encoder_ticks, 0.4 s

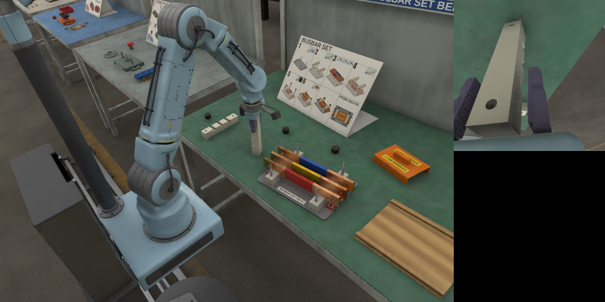R joints -12 26 -4 119 -5 41 -127, 480 70 139, -1 2 -100, -87 -49 0, 55. Torso joints 564. Camera -119 -666 824, 42 65 -63, 78 -62 -12
1909,2340,1999,3407,1992,2517,607,55,564

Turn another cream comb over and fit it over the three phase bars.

2165,2430,2173,3325,2139,2755,290,55,563
